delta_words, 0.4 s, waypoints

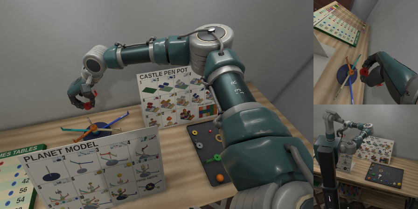R -279 462 383, 2 100 0, -100 2 0, 23, tips 14 27 124, 23 64 125, 6 66 125, -10 43 56, -22 42 51. Base. Head -24 50. Camera 701, 0 77 64, 100 0 0

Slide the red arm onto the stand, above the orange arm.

R left 27 down 31 near 2 ccw 8 close 15t500513497i499496499m500491496r500500500l501499501 B500500500
